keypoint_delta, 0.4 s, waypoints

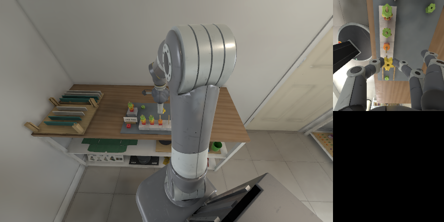R -33 592 532, 1 100 1, 5 -1 100, 16, tips 0 -22 176, 30 94 176, 0 18 178, -30 95 176. Base. Head -33 49. Camera 789, 0 75 66, 100 0 0

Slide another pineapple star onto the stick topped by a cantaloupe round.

R491497495499500513497500483t500503499i500511495m500495498r500511495 B500500500 E500500
